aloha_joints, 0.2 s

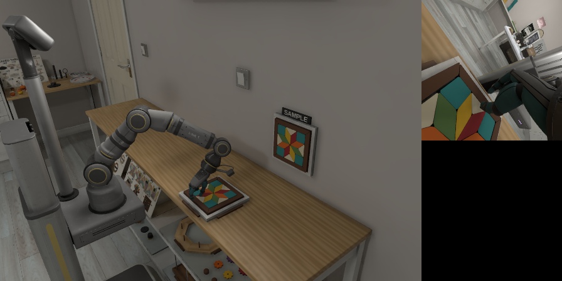R joints 25 37 -14 82 -7 98 137, 335 -246 47, -2 21 -98, -100 -2 2, 13, tips 13 22 104, 13 58 105, 5 37 53. Torso joints 440. Base. Camera -152 -1101 764, 50 75 -44, 82 -57 -5
[0.439, 0.648, -0.242, 1.437, -0.130, 1.708, 2.394, 0.16, 0.013, 0.022, 0.104, 0.013, 0.058, 0.105, 0.005, 0.037, 0.053, 0.440, 0.000, 0.000, 0.000]

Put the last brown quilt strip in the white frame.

[0.436, 0.634, -0.245, 1.428, -0.134, 1.732, 2.389, 0.24, 0.013, 0.017, 0.104, 0.013, 0.062, 0.105, 0.005, 0.037, 0.059, 0.440, 0.000, 0.000, 0.000]
